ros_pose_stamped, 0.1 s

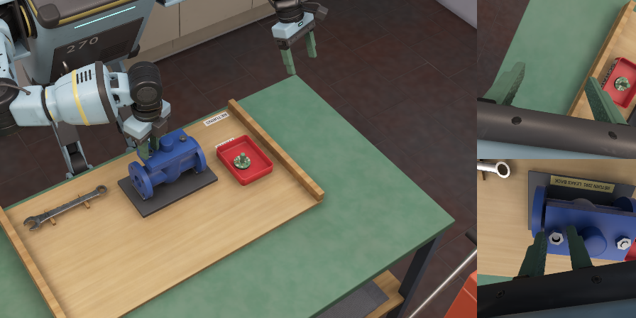R 530 -85 167, 0 -1 -100, -36 93 -1, 27. L 519 371 226, 38 11 -92, 26 -97 -1, 80. Base. Camera 1468 -558 1341, -52 41 -75, 57 82 5
right_pose: {position: {x: 0.5303, y: -0.0848, z: 0.1668}, orientation: {x: -0.184, y: 0.983, z: -0.003, w: 0.001}}
right_gripper: {position: 0.0273}
left_pose: {position: {x: 0.5194, y: 0.3711, z: 0.2263}, orientation: {x: -0.971, y: -0.126, z: -0.199, w: 0.030}}
left_gripper: {position: 0.0800}
base: {forward: 0.0000, left: 0.0000, turn_left: 0.000}

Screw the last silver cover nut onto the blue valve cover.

right_pose: {position: {x: 0.5302, y: -0.0845, z: 0.1667}, orientation: {x: -0.191, y: 0.982, z: -0.002, w: 0.002}}
left_pose: {position: {x: 0.5195, y: 0.3712, z: 0.2262}, orientation: {x: -0.971, y: -0.126, z: -0.199, w: 0.030}}
